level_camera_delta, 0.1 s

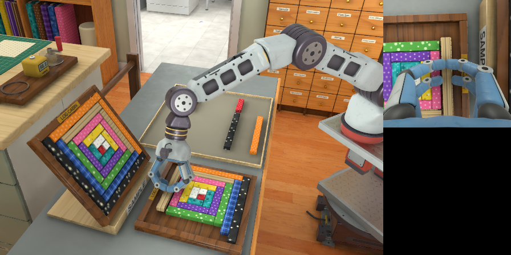R -53 719 717, -13 90 -41, -96 -1 29, 0, tips 18 -9 130, 18 4 130, -18 15 131, -18 -16 131. Base. Camera 758, 1 58 82, 100 -2 0

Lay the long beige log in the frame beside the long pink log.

R502504501t500501499i500497499m500497498r500504498
